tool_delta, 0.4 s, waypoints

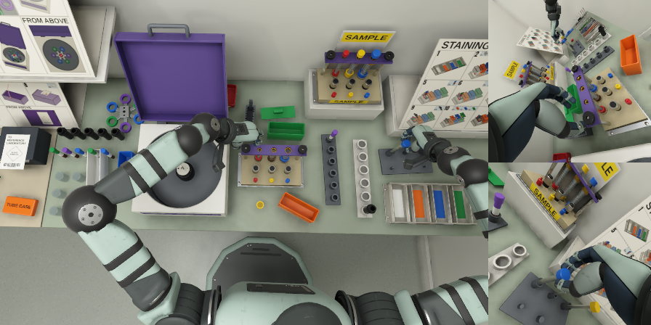R 486 903 289, -1 100 2, 2 -2 100, 17, tips 13 22 104, 21 52 105, 6 52 105, -8 36 48. L 6 849 269, 0 100 -1, -95 0 -32, 36, tips 12 -15 104, 20 -63 106, 5 -64 106, -8 -34 55. Base. Camera 1036, 0 97 25, 100 0 0

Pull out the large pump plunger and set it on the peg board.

R500500509500500500486t500507499i499495498m500498499r500500500 L500500500500500499499t500500500i500500500m500500500r500500500 B500500500
